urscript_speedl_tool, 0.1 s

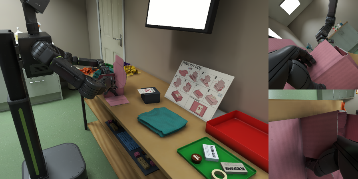R -136 601 1304, 58 76 30, -59 14 80, 0, tips 15 32 103, 18 41 105, 3 38 104, -10 36 100, -22 38 91. L -247 533 1514, 30 74 -61, -32 67 67, 52, tips 13 -7 104, 18 -71 106, 3 -72 105, -10 -73 102, -23 -71 93. Base. Camera 1379, 0 40 92, 100 0 0

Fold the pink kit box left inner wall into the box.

speedl(in_tool([0.000, 0.000, 0.000, 0.00, 0.00, 0.00]), a=5) # right
rq_move(255) # right
set_thumb([0.000, 0.000, 0.000]) # right
set_index([0.000, 0.000, 0.000]) # right
set_middle([0.000, 0.000, 0.000]) # right
set_ring([0.000, 0.000, 0.000]) # right
set_little([0.000, 0.000, 0.000]) # right
speedl(in_tool([-0.001, -0.030, 0.095, -0.47, -0.02, 0.02]), a=5) # left
rq_move(137) # left
set_thumb([0.010, -0.080, -0.010]) # left
set_index([0.000, 0.020, -0.010]) # left
set_middle([0.000, -0.020, -0.010]) # left
set_ring([0.000, 0.000, 0.000]) # left
set_little([0.000, 0.020, 0.000]) # left
set_base([0.000, 0.000, 0.00])
